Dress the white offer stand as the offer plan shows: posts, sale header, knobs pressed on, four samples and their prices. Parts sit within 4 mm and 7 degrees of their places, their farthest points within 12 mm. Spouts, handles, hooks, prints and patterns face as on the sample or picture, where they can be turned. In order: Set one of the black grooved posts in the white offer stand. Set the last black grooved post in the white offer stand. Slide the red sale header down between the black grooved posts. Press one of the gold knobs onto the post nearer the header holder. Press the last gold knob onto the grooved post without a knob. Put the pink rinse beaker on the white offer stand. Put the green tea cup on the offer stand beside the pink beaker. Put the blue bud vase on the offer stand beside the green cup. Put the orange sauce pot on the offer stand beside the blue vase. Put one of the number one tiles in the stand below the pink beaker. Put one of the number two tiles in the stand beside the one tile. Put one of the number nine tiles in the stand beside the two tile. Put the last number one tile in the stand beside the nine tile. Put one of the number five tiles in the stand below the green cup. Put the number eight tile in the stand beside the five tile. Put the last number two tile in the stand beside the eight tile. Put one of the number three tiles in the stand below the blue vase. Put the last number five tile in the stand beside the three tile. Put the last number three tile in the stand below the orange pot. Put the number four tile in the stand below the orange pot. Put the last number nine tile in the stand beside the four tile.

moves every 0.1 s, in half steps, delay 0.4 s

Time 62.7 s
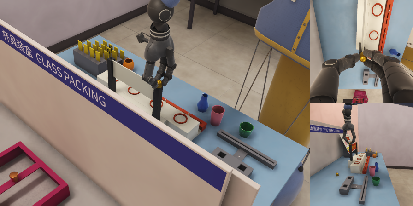C540 R514669478503600504566495575007t500485675i515513677m485517677e514546578

hold
R504526502t500516493i500488496m500485495
R504516502t500505498i500496499m500495499
R505504504t500499500i500501500m500501500e502498499
R505502504t500498500i500502500m500502500
R506502503t500497500i500503500m500503500
R506500503t500496500i500504500m500504500
R504496502t500495500i500507501m500505500
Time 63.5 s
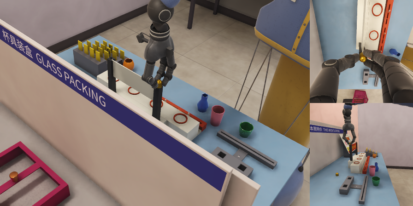C540 R514669478503600504566495575008t500485675i515513677m485517677e514546578

R503484501t500489500i500512501m500509500
R504474500t500494501i500507501m500505501
R509466499t500494501i500507501m500504501
R513464499
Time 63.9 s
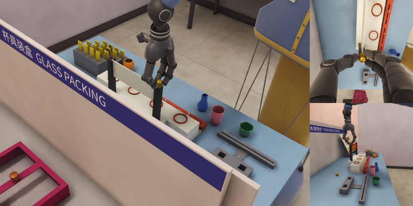C540 R515670478503600504566495575015t500481676i515516677m485521677e514545578

R525474495m500501500
R534492487
R539514472500500500500t500499500
R541532455
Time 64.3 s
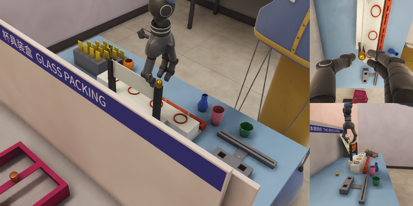C540 R515665478503600504566495575032t500472676i515526678m485528678e515542579

R540550442e508534435
R539558436498500501500
R536564435
R532568435497500502500
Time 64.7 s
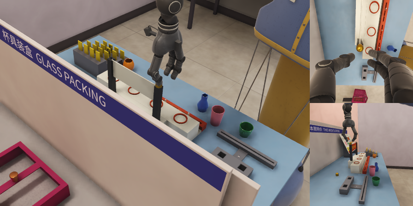C540 R521663475503600504566495575035t500471677i515528678m485528678e517542576

R528572437
R525572439
R523574440498500504500e520556431
R523576440e522558431
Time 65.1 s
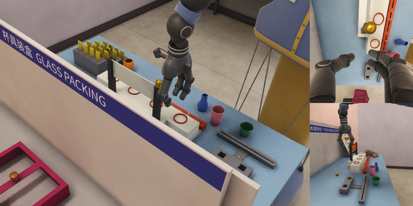C540 R529676462502600504566495575036t500470677i515528678m485528678e519550561

R522580446e521564437
R517580450e519566445
R514578460497500502500e517564453
R511572471
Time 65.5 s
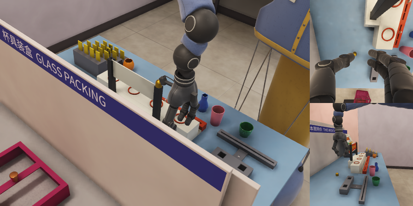C540 R534692448502600503566497575036t500470677i515528678m485529678e522561546

R507552484
R503528494
R503512498
R503502501
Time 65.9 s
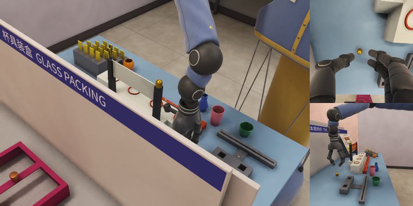C540 R537710437501600502566498575036t500470677i515528678m485529678e527574534

R503498501
hold
R502500499
R503508501
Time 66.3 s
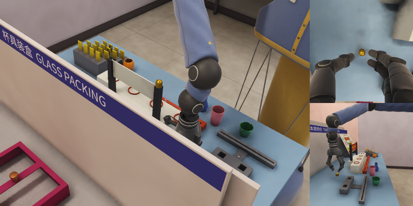C540 R538718435500600502566498575036t500470677i515528678m485529678e528580531

R503516501
R503528501
R502536499t500504500i500496500m500496500
R502534499t500505500i500495500m500495500
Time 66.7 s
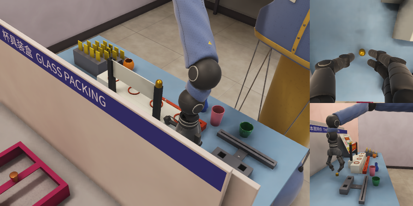C540 R538719435500600502566499575036t500470677i515528678m485529678e528581531

R502522499499500503500t500501500i500499500m500499500
R504510500t500506499i500495499m500495499
Rt500501500i500499500m500499500
Rt500505499i500496499m500496499
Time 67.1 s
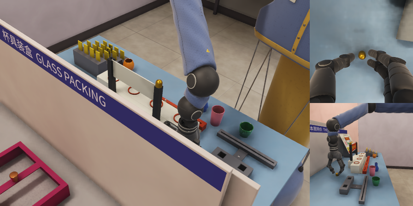C540 R538726435500600502566498575032t500472677i515527678m485527678e528585530

Rt500502500i500498500m500498500
Rt500504500i500496500m500496500
Rt500503501m500496501
R503498501t500503501i500496501m500496501
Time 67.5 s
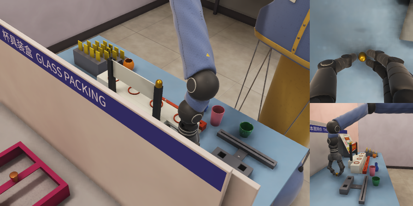C540 R538728435499600501566499575024t500476676i515523678m485523678e528587529

Rt500504500i500496500m500495500
Rt500505500i500495500m500494500
Rt500501500i500495500m500499500
Rt500502499i500499500m500497499
Rt500511495i500493497m500491496
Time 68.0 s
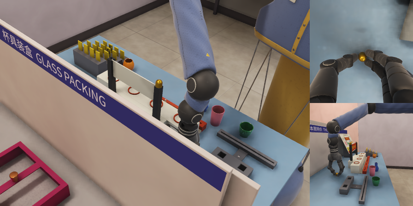C540 R538728435499600501566499575016t500480677i515519678m485519678e528587529

Rt500519492i500488495m500485494
Rt500517493i500489495m500486495
hold
Rm500486495
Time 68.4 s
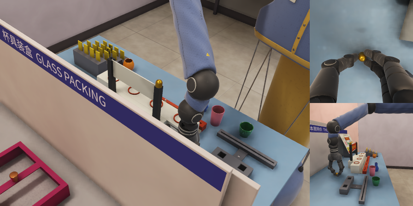C540 R538728435499600501566499575013t500481677i515516679m485517679e528587529

hold
hold
R502486499
R498470497
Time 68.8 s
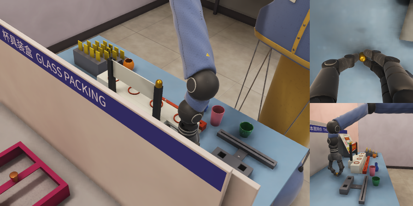C540 R538728435499600501566499575010t500483676i515515677m485516678e528587529

R486448492
R472428488
R461414493e506450506
R455410503502500499500e503446512
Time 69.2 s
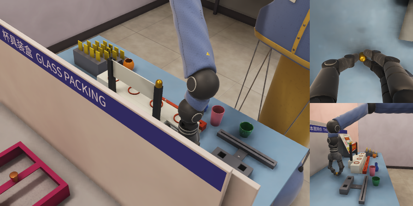C540 R538726435499600501566499575009t500483676i515515677m485516678e528587529

R451410515e495448524
R446414527
R444422539502500499500
R445426548
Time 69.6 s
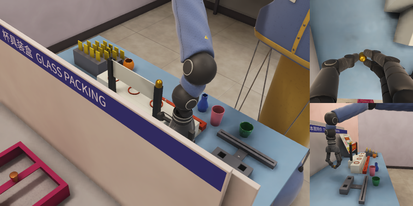C540 R531711433499600501566499575009t500483676i515515677m485516678e528578531

R447432556t500516493i500489496m500485494
R447438564t500515493i500490496
R445444569
R446450571502500499500t500516493i500489496e482466557
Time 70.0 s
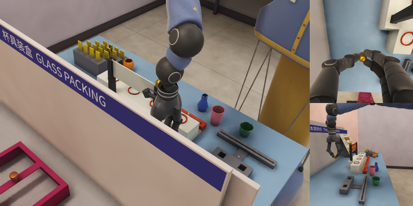C540 R518693440500600502566498575009t500483676i515515677m485516678e525565540

R448454574t500515494i500490496
R449456579
R451462582503500498500
R449464583
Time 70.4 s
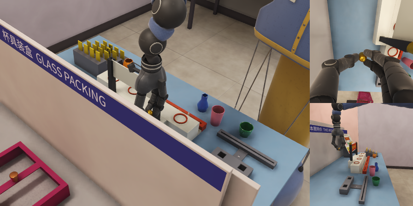C540 R506680455500600502566498575009t500484676i515515677m485516678e519556555

R452470584t500516493i500489496e486480564
R453472586t500515494i500490496e488478567
R455474586
R453476590503500501500
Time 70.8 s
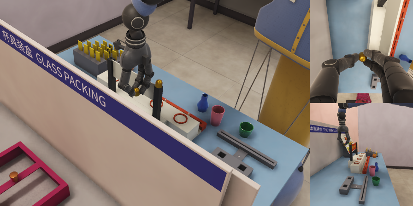C540 R495672472502600503566497575009t500484676i515515677m485516678e515549571

R453482590
R456486588t500516493i500489496
R459490584502500499500t500515494i500490496e493496560
R465494576
